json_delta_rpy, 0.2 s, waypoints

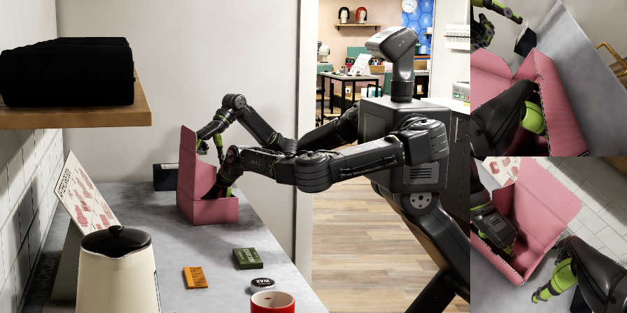R 557 -265 139, 8 13 -99, 92 38 12, 72, tips 15 -12 123, 14 105 124, 6 44 74, -10 40 66, -21 39 60. L 553 -115 11, 24 6 -97, -28 96 -1, 75, tips 14 15 122, 15 -108 123, 6 -43 74, -10 -40 66, -22 -39 60. Base. Camera 815 1769 576, -17 -97 -20, -99 17 0

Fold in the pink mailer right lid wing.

{"right": {"position": {"x": 6.5, "y": 19.5, "z": -4.7}, "rotation": {"roll": -0.1, "pitch": -8.0, "yaw": -0.2}, "thumb": {"thumb_x": 0.0, "thumb_y": 0.4, "thumb_z": 0.4}, "index": {"index_x": 0.9, "index_y": -0.3, "index_z": -0.1}, "middle": {"middle_x": 0.0, "middle_y": -0.3, "middle_z": 0.6}, "ring": {"ring_x": -0.6, "ring_y": 0.3, "ring_z": -0.2}, "little": {"little_x": 0.2, "little_y": 0.0, "little_z": 0.0}}, "left": {"position": {"x": -0.2, "y": 3.2, "z": -17.0}, "rotation": {"roll": -0.2, "pitch": 0.6, "yaw": -0.1}, "grip": 0.64, "thumb": {"thumb_x": 7.2, "thumb_y": -19.1, "thumb_z": 4.9}, "index": {"index_x": 2.0, "index_y": 8.0, "index_z": 3.0}, "middle": {"middle_x": 0.0, "middle_y": -0.3, "middle_z": -0.2}, "ring": {"ring_x": -0.8, "ring_y": 0.9, "ring_z": -0.5}, "little": {"little_x": 0.2, "little_y": -0.5, "little_z": -0.7}}, "base": {"forward": -0.1, "left": 0.1, "turn_left": 0.0}}
